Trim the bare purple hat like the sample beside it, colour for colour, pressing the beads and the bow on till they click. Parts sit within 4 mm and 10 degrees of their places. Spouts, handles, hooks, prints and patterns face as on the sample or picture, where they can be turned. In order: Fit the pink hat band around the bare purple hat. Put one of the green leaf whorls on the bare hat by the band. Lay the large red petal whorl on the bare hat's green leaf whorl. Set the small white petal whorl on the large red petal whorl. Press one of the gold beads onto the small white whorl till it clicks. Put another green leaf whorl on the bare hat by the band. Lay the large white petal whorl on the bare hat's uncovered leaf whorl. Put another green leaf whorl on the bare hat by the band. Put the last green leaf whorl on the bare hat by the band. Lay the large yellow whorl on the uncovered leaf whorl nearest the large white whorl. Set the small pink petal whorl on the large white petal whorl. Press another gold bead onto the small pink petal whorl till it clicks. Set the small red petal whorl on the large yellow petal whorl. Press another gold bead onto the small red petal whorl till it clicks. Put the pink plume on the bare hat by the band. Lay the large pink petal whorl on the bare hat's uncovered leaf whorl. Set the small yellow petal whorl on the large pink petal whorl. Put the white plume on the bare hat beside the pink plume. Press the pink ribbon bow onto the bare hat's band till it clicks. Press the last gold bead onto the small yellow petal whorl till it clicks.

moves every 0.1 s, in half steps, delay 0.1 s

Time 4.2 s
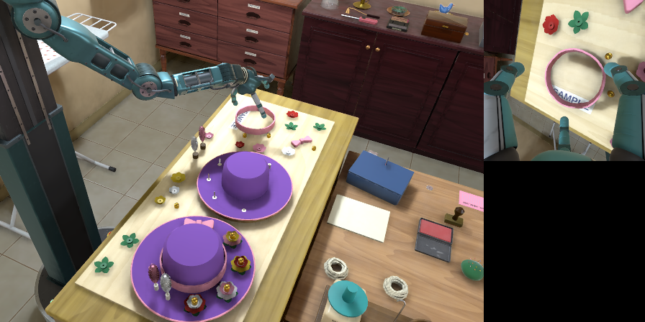C542 R520719575535588531446546429135t500424653i566538653m434538653e431671518

R462442434510504480500t500505500i491495500m509495500
R451468415504508488500t500505500i491495500m509495500
R447488407502510494500t500506500i491495500m509495500
R447500405500510497500t500507500i491495500m509495500
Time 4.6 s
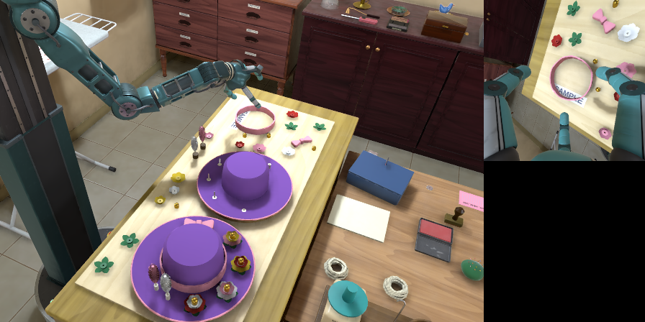C542 R513706563549580535453558434113t500433653i555532653m445532653e416684508

R448502403500512500500t500508500i490494500m510494500
R448502403499514502500t500508500i490494500m510494500
R447502402498516503500t500508500i490494500m510494500
R447502402496518505500t500508500i490494500m510494500
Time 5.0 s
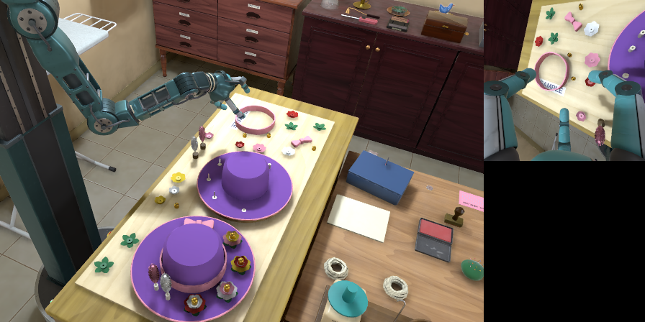C542 R502705543553579531448559438090t500442653i544525653m456525653e401691499

R448502403496520505500t500508500i489494500m511494500
R447502405497520508500t500509500i489494500m511494500
R447504405497522508500t500512500i489494500m511494500
R450504404498524509500t500512500i489493500m511493500
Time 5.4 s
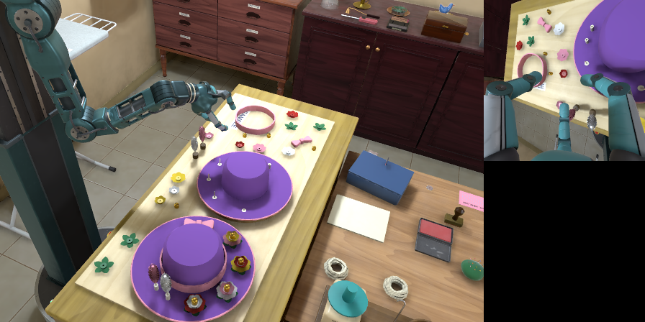C542 R490705522554581522438556445065t500452653i532519653m468519653e387694494

R448502403497526510500t500513500i495497500m505497500
R448502403497528510500t500513499i494497499m505497499
R448502403497530510500t500513499m503498499
R448502403499532512500t500504499i492496498m508496498
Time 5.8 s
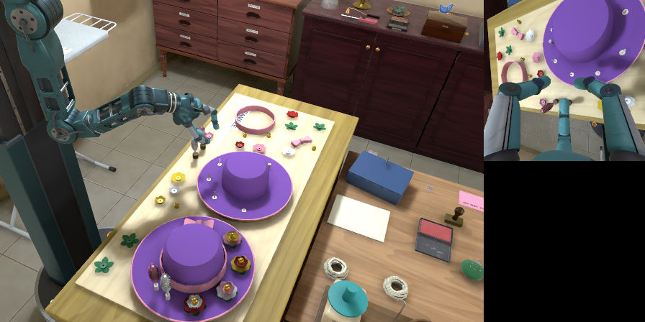C542 R478706501552585511426551457041t500467653i523513653m477513653e375694493

R448502403500532510500t500511495i481489491m519489491
R450502404502534511500t500503500i500500501m500500501
R448502406502536511500t500508498i494496497m506496497
R450502404502538511500t500495503i510506504m490506504
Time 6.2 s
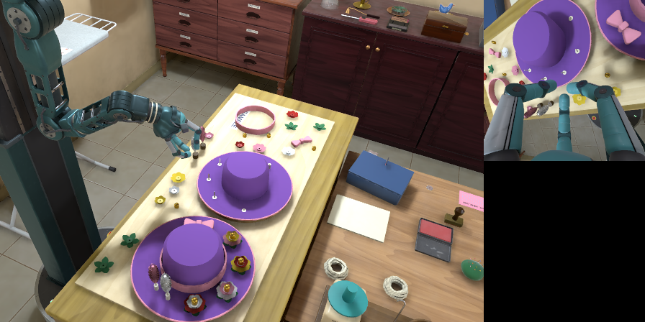C542 R466706481547588500414546476014t500479650i510506648m489506648e369694496

R450502404502538511500t500498502
R450502407502538511500m493504503
R452502408501538508500
R451502405503538510500
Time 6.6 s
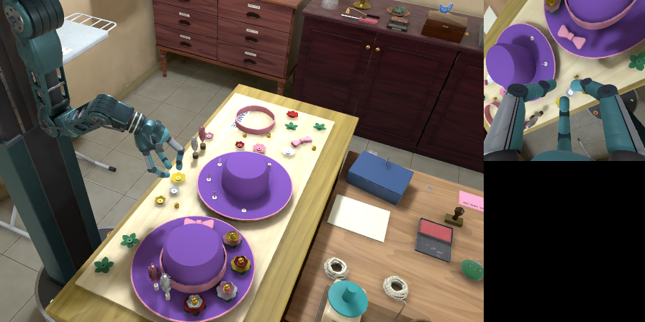C542 R453706459538592489408539505029t500476653i519511652m480511652e370693500

R451502405503538510500
R451502405504538508500
R450500404504536508500
R448500403506536509500
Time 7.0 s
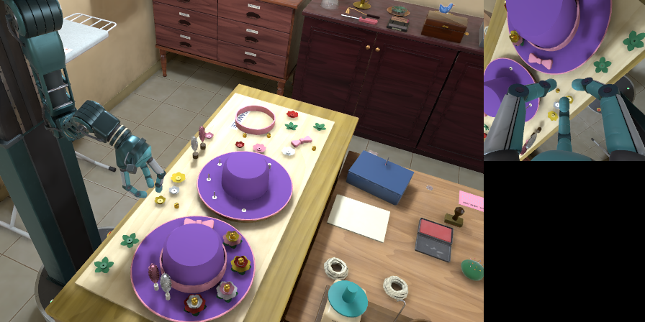C542 R444706441531594483410534528030t500476653i520512652m480512653e374694498

R448500403507536508500
R450500404507534508500
R452500411507530508500
R462500428508524506500
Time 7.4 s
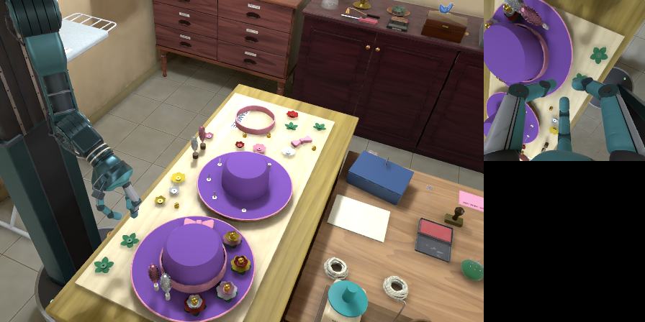C542 R432706420521596482419528552030t500476653i520512652m480512653e381694488

R471500448506516505500
R485498474502508504500
hold
hold
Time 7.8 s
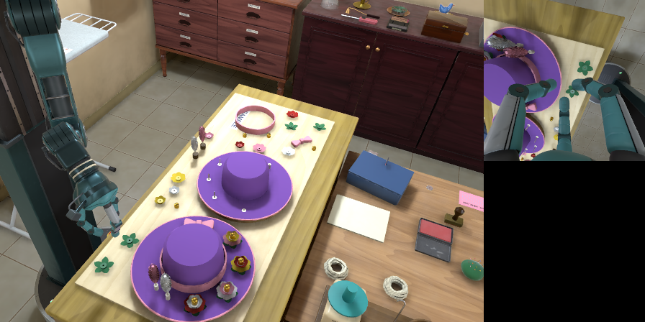C542 R425706409516598484426522563030t500476653i520512652m480512653e383693479

R502500501
hold
B500500503
B500500509
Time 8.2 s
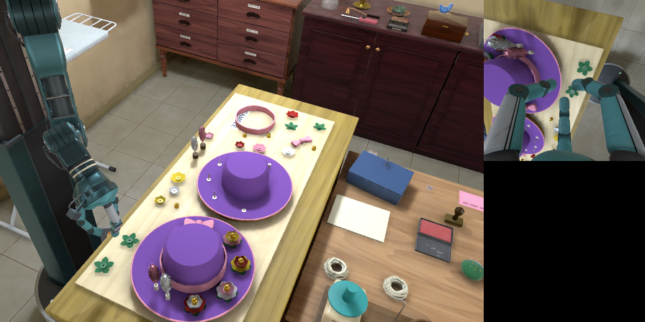C542 R425706409515597484426522563030t500476653i520512652m480512653e383693479

B500500517
B500500524
B500500531
R502500501 B500500537
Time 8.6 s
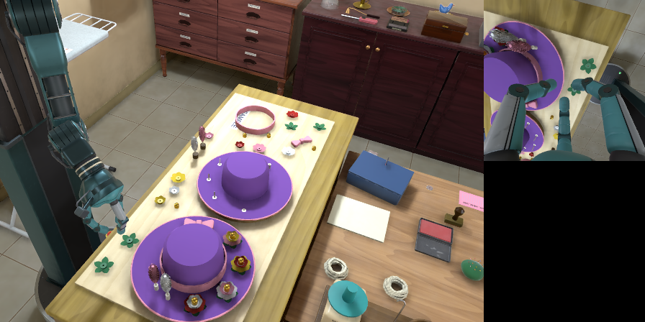C542 R429706412516597484423522560030t500476653i520512652m480512653e384693480

B500500543
B500500549
B500500554
R500500503 B500500559
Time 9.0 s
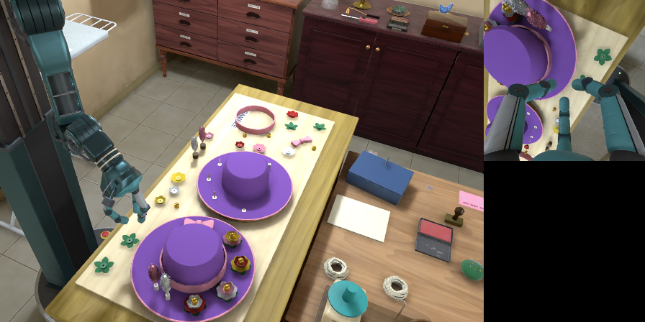C542 R440706421518597487416522550030t500476653i520512652m480512653e387693483

B500500564
B500500569
B500500573
B500500576
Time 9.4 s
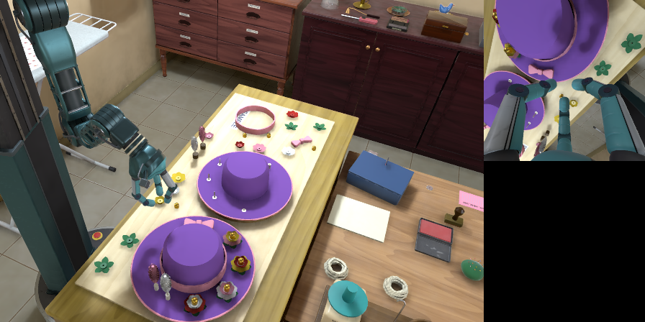C542 R454706438520597490408522533030t500476653i520512652m480512653e390693489

B500500578
B500500581
B500500583
B500500585
